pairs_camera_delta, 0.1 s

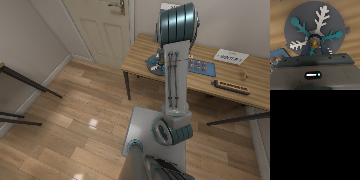R 223 -246 748, 0 45 89, -87 -44 23, 36. Base. Head 14 63. Camera 1408, 0 -45 -89

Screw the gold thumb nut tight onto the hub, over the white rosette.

position x=+0 y=+0 z=-1 rotation rx=+0.0 ry=+0.1 rz=+0.3 | base forward=+0 left=+0 turn_left=+0.0
